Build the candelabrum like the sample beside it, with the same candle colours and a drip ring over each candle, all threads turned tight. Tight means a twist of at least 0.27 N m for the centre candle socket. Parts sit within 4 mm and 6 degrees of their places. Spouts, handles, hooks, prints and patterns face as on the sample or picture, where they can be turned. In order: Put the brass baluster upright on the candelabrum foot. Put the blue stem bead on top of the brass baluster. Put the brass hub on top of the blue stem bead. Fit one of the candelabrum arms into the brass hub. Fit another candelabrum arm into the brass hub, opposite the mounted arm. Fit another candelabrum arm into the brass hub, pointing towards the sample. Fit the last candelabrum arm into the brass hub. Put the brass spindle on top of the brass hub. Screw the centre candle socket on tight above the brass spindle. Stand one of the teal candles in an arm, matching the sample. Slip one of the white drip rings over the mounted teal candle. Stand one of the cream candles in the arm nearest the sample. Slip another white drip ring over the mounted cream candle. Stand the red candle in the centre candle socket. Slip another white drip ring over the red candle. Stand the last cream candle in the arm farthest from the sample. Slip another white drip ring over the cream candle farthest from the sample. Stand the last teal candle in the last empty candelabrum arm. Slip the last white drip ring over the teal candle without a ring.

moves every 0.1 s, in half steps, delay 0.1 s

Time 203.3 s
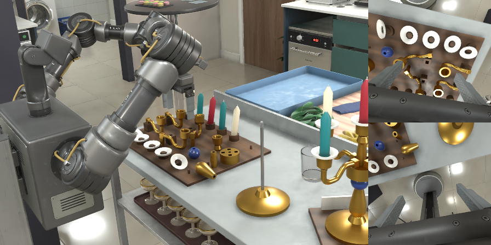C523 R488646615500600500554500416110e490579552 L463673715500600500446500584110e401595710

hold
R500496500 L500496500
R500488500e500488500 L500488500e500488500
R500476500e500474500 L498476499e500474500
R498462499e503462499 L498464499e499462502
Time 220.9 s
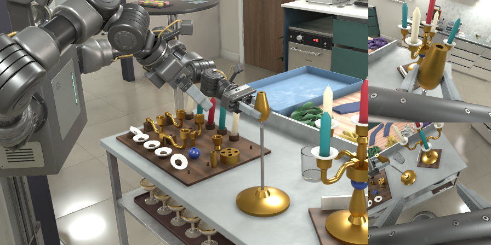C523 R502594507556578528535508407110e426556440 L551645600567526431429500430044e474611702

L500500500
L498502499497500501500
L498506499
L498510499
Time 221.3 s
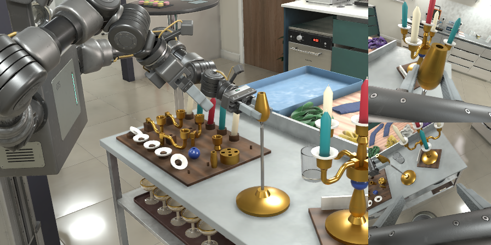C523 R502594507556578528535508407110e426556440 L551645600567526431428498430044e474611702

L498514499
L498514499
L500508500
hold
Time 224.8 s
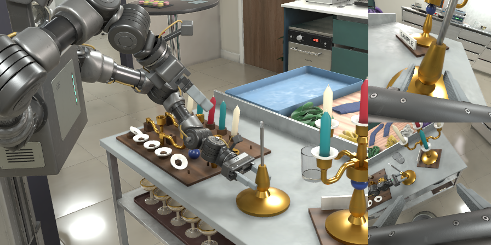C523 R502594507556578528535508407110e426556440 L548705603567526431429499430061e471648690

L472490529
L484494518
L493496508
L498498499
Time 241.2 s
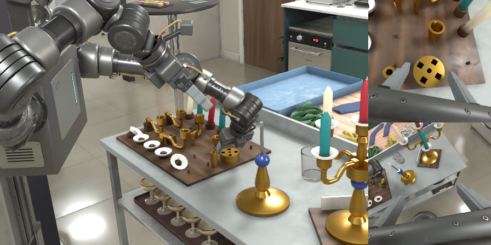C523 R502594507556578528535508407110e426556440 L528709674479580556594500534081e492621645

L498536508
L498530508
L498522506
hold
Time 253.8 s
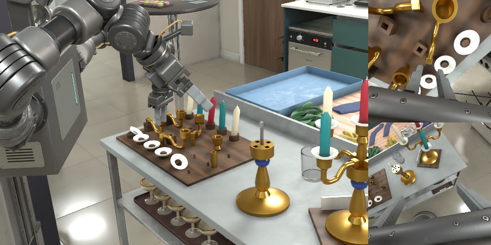C523 R502594507556578528535508407110e426555440 L464695716492600506446500416030e420603737

hold
L502500501
hold
hold
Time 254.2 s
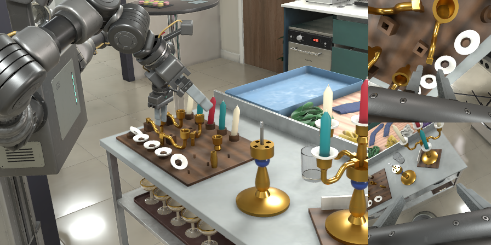C523 R502594507556578528535508407110e426555440 L464695716492600506446500416030e420603737

L500500500
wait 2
L499522502
L499546502e515512498
L499558504499500502500e518518495
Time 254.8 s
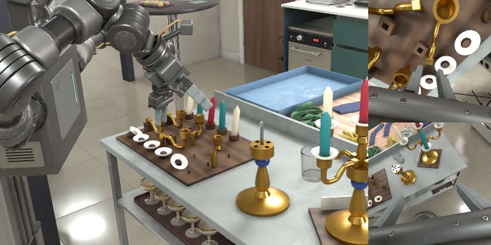C523 R502594507556578528535508407110e426555440 L464697717492600506446501416030e421603737

Re500504500 L499556502e516520497
L499544502e510516495
L497532501e508510496
L498518499e503508497
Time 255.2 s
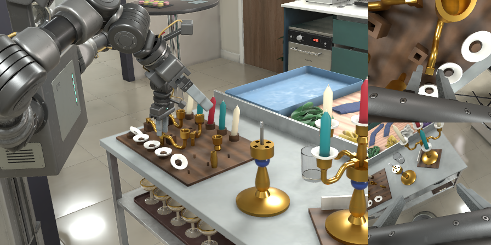C523 R502594507556578528535508407110e426556440 L464709717491599506446500416030e425607736

hold
hold
L499498502501500498480
hold
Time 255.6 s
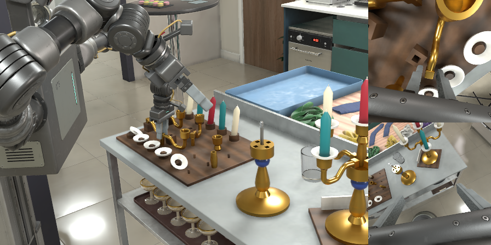C523 R502594507556578528535508407110e426555440 L464710717491599506446500416030e425608736

L500500500500500500500
hold
hold
hold
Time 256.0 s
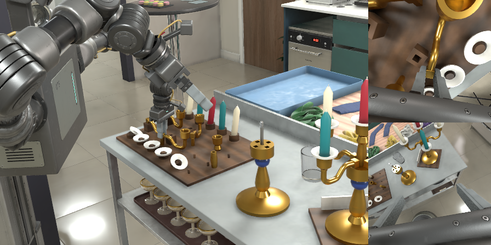C523 R502594507556578528535508407110e426555440 L464710717492599506446500416017e425608736

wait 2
L500476500
L501452498
L504438495
L507434490500498500500
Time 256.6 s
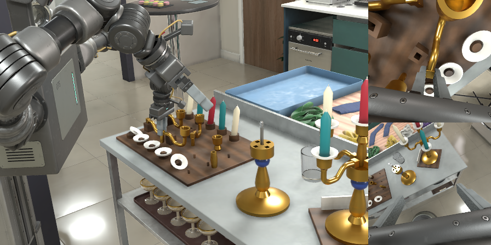C523 R502594507556578528535508407110e426555440 L464706717491599506446500416017e423607736

L529440469501490498500
L550450448501484498500
L568460431501480498500
L576462423501478496500e589464465
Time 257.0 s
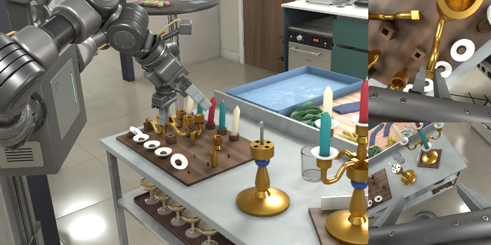C523 R501594507556578528535508407110e426555440 L469694711492599506451501413017e427604735

L577462421499478496500e586456460
L573460420499478496500e586452452
L570460423499478496500e582454446
L573460422499476496500e576456444
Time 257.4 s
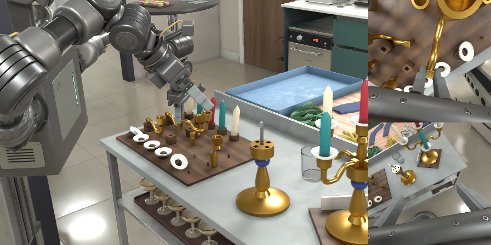C523 R502594507556578528535508407110e426556440 L485686695492600505466502406017e446595726

L572462424499476496500e572464439
L574462423499478496500e570460432
L574462423499478496500e564458428
L574462423499478496500
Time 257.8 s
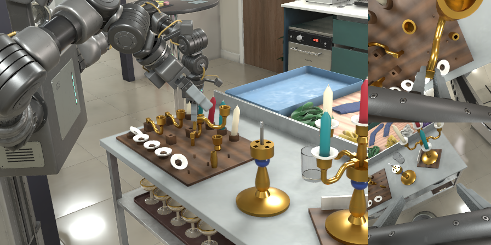C523 R502594507556578528535508407110e426555440 L502677677494600504485503401017e465584709

L572460424499478496500
L573460422499478496500
L572462424499478496500e548466414
L574462425499478496500e544464407
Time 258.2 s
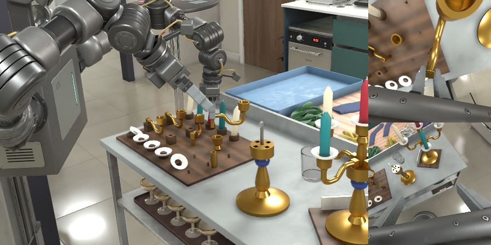C523 R502594507556578528535508407110e426556440 L515670663495600503499503400017e474581697

L574460425500476494500
L573462422500476494500
L571464421499478496500
L569468419499478496500e534492385
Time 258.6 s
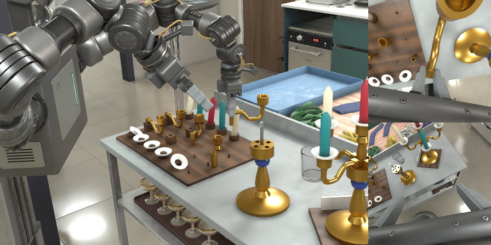C523 R502594507556578528535508407110e426556440 L533662645497600502518502402017e485576672

L565472411499476496500e529494373
L558478407499476496500e522504369
L550486400499478496500
L544492400499478496500
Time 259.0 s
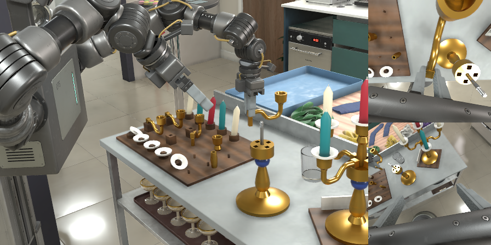C523 R502594507556578528535508407110e426555440 L545657629498600501533502406017e489576651

L537498407499478496500e499544361
L532504418499482496500e491550376
L522512444501488496500e492536424
L511522472e497522470
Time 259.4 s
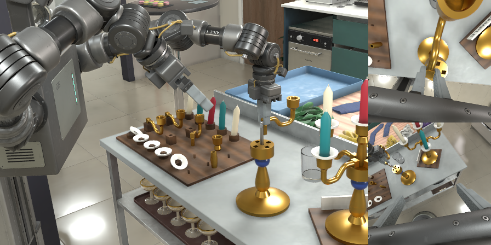C523 R502594507556578528535508407110e426555440 L552657609499600500547501412017e489585623

L506516495
L501508503
hold
hold
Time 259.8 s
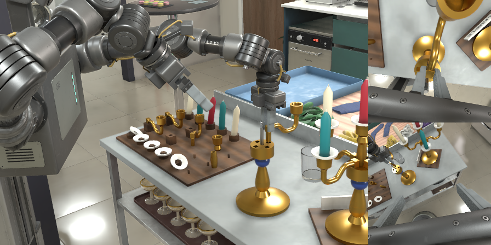C523 R502594507556578528535508407110e426555440 L554660605500600501549501413017e489588619

hold
hold
L500498500
L502500501501500498500
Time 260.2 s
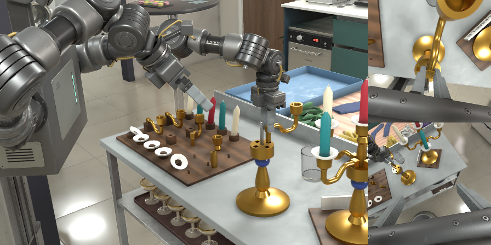C523 R502594506556578528535508407110e426556440 L554660605500600501549501413017e489588619

L500502500
L500504500
L500506500
L500508500
